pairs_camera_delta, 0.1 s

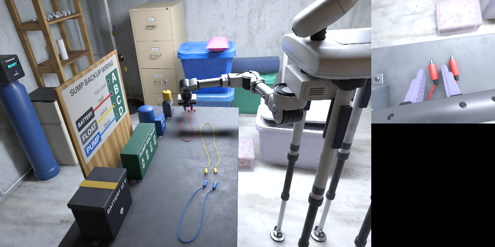R 18 -97 1648, 9 52 85, 100 -2 -9, 30. Base. Camera 776, -7 -86 -51

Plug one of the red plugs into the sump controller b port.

position x=+0 y=+6 z=+2 rotation rx=+0.0 ry=-0.1 rz=+0.0 | base forward=+0 left=+0 turn_left=+0.0
